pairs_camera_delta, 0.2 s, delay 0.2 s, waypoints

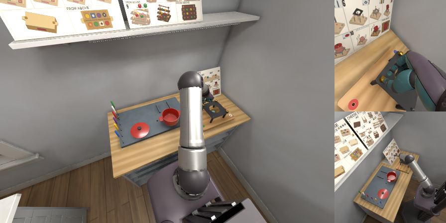R 326 -79 973, 0 65 76, 80 -46 39, 0, tips 16 35 124, 16 58 125, 6 44 74, -10 40 66, -22 39 59. Base. Camera 832, 0 -65 -76

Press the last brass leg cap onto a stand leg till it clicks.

position x=+0 y=-4 z=-4 rotation rx=+0.0 ry=+0.0 rz=+0.0 grip=+1 thumb thumb_x=+0 thumb_y=+0 thumb_z=+0 index index_x=+0 index_y=+0 index_z=+0 middle middle_x=+0 middle_y=+0 middle_z=+0 ring ring_x=+0 ring_y=+0 ring_z=-1 little little_x=+0 little_y=+0 little_z=+0 | base forward=+0 left=+0 turn_left=+0.0
